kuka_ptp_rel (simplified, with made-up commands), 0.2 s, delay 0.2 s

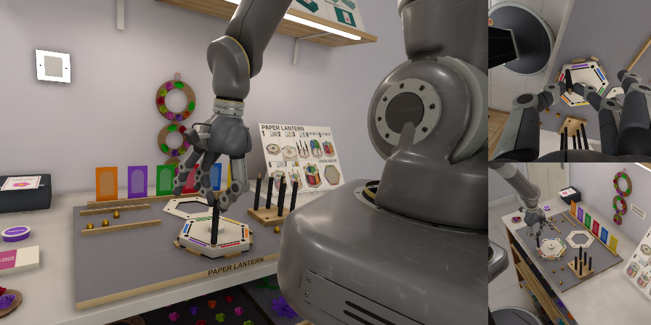R joints 27 8 22 140 -15 35 -7, 409 -31 146, 5 0 -100, 100 -3 5, 9, tips 0 -17 175, 30 94 176, 0 15 177, -30 94 176. Torso joints 768. Base. Camera 38 386 351, 58 -78 -21, -78 -61 10

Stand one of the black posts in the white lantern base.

PTP_REL {A1 -0.21, A2 0.55, A3 -0.18, A4 0.01, A5 -0.32, A6 -0.58, A7 0.59}
GRIP(0.0)
SET_thumb({thumb_x 0.0, thumb_y -8.7, thumb_z 2.8})
SET_middle({middle_x 0.0, middle_y 11.9, middle_z 5.0})
